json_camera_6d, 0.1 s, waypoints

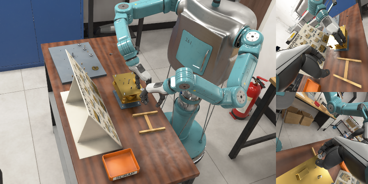R 19 -17 1378, -8 74 66, 76 48 -44, 20, tips 15 29 124, 24 65 125, 6 64 125. L 62 47 1229, -12 72 68, 92 35 -21, 33, tips 16 -23 124, 21 -71 126, 4 -71 126. Base. Camera 1892, 12 -72 -68
{"right": {"position": [0.019, -0.017, 1.378], "rotation": [0.643, -0.468, 0.607, 0.761, 0.476, -0.440], "gripper": 0.020, "thumb": [0.015, 0.029, 0.124], "index": [0.024, 0.065, 0.125], "middle": [0.006, 0.064, 0.125]}, "left": {"position": [0.062, 0.047, 1.229], "rotation": [0.385, -0.600, 0.702, 0.915, 0.345, -0.207], "gripper": 0.033, "thumb": [0.016, -0.023, 0.124], "index": [0.021, -0.071, 0.126], "middle": [0.004, -0.071, 0.126]}, "base": [0.000, 0.000, 0.000]}

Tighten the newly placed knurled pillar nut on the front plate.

{"right": {"position": [0.020, -0.017, 1.377], "rotation": [-0.081, -0.688, 0.721, 0.994, -0.003, 0.108], "gripper": 0.019, "thumb": [0.015, 0.031, 0.124], "index": [0.024, 0.062, 0.125], "middle": [0.006, 0.063, 0.125]}, "left": {"position": [0.062, 0.046, 1.229], "rotation": [0.378, -0.600, 0.705, 0.918, 0.342, -0.201], "gripper": 0.034, "thumb": [0.015, -0.022, 0.125], "index": [0.021, -0.071, 0.126], "middle": [0.004, -0.071, 0.126]}, "base": [0.000, 0.000, 0.000]}
